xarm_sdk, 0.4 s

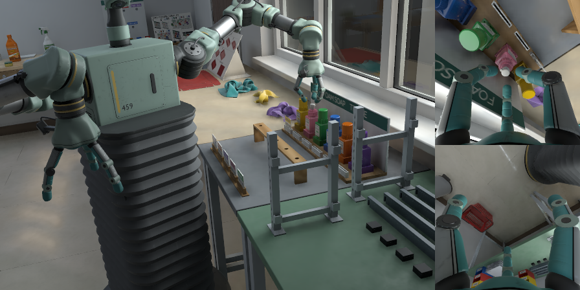R 437 -284 238, 0 0 -100, 0 100 0, 142, tips 0 -82 147, 71 41 147, -71 41 147. L 169 653 151, 0 0 -100, -54 -84 0, 37, tips 0 25 146, 24 -14 146, -23 -14 145. Base. Camera 1283 -484 620, -79 50 -37, 56 82 -9
right.set_servo_cartesian([436.5, -284.4, 238.2, -180.0, -0.1, 180.0])
right.set_gripper_position(850)
right.move_thumb(0.0, -81.8, 146.7)
right.move_index(70.7, 40.8, 146.7)
right.move_middle(-70.7, 40.8, 146.7)
left.set_servo_cartesian([168.8, 653.3, 151.0, 180.0, 0.0, -32.9])
left.set_gripper_position(221)
left.move_thumb(0.0, 24.9, 145.5)
left.move_index(24.1, -14.1, 145.5)
left.move_middle(-22.5, -13.9, 145.0)
base.move(0.0, 0.0, 0.0)

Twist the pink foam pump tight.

right.set_servo_cartesian([436.6, -284.1, 238.2, -180.1, -0.1, 180.0])
left.set_servo_cartesian([165.5, 642.7, 154.9, 180.0, 0.1, -2.0])
left.set_gripper_position(252)
left.move_thumb(0.0, 28.1, 146.0)
left.move_index(24.9, -14.5, 145.9)
left.move_middle(-25.3, -14.7, 146.4)
base.move(-0.1, -0.1, 0.0)
